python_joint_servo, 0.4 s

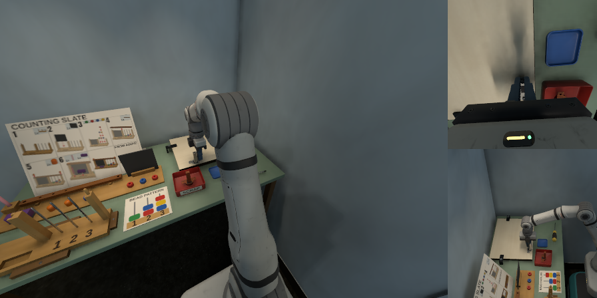R joints 3 22 93 0 66 -93, 590 -27 49, -2 0 -100, -100 -1 2, 7. Torso joints 227. Base. Camera 3 113 515, 74 -34 -58, -42 -91 0
arm.servo_j([0.049, 0.382, 1.624, -0.005, 1.158, -1.629])
arm.gripper.move(0.007)
torso.move(0.227)
base.move(0.000, 0.000, 0.000)

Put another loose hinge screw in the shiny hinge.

arm.gripper.move(0.054)
